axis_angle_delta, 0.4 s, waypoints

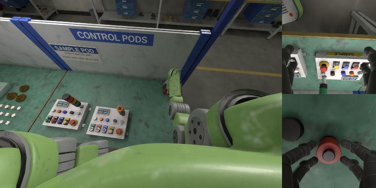R 501 -336 37, 0 0 -100, -100 -5 0, 45, tips 19 -31 146, 18 30 147, -18 30 146, -18 -31 146. L 152 576 184, 31 -9 -95, 28 96 0, 126, tips 18 74 147, 18 -74 147, -18 -74 147, -18 74 147. Base. Head -10 62. Camera 95 -10 838, 46 -8 -88, -18 -98 0

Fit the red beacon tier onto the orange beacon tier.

right position: -0.4 1.0 1.5; gripper: 1.4; thumb: 0.0 2.0 -0.5; index: 0.0 -2.8 -0.9; middle: 0.0 -2.7 -0.8; ring: 0.0 2.7 -0.7
left position: 0.0 0.0 0.0; rotation: -0.58 -0.81 0.02 0.1
base: 0.0 0.0 0.0
